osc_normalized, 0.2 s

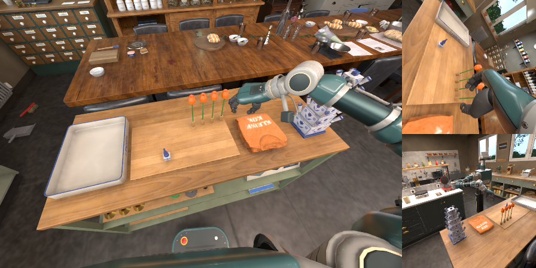R 513 -195 245, 32 -5 -95, 30 95 5, 38, tips 15 20 125, 23 73 126, 6 73 125, -10 40 66, -22 39 59. Base. Camera 126 -10 641, 59 -4 -81, -7 -100 0

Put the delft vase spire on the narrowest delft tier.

[-0.052, 0.284, -0.085, -0.003, -0.001, 0.176, 0.22, 0.000, 0.000, 0.000, 0.000, 0.000, 0.000, 0.000, 0.000, 0.000, 0.000, 0.000, 0.000, 0.000, 0.000, 0.000, 0.000, 0.000, 0.000]
